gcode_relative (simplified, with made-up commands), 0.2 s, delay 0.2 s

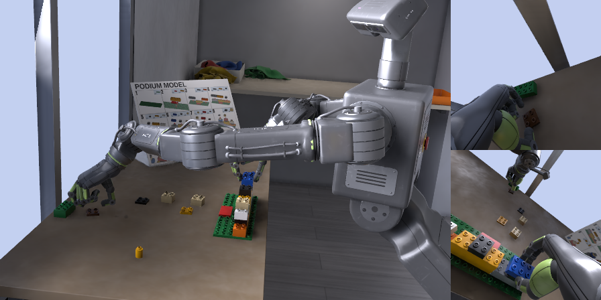R 378 -55 823, 1 4 -100, 96 29 2, 26, tips 15 24 124, 24 65 125, 6 66 124, -10 43 56, -22 42 51. L 687 237 756, 0 -1 -100, -75 -66 0, 25, tips 16 -19 107, 16 -74 107, 6 -44 74, -10 -40 66, -22 -39 60. Base. Camera -128 1256 1293, 39 -88 -27, -91 -42 6

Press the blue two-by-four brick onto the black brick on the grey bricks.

T1 G91 G1 X0.3 Y-1.1 Z2.5 A0.0 B0.0 C0.0 S35.2
T1 M100 (thumb) 0.1 -5.0 0.1
T1 M100 (index) -0.8 4.1 0.0
T1 M100 (middle) 0.1 4.0 0.2
T2 G91 G1 X-0.6 Y0.3 Z-4.0 A0.0 B0.0 C0.0 S20.3
T2 M100 (thumb) 0.1 2.1 0.8
T2 M100 (index) 0.1 -0.1 0.8
T2 M100 (middle) -0.4 0.0 0.7
T2 M100 (ring) -1.0 0.0 -0.1
T2 M100 (little) 0.8 -0.1 0.4
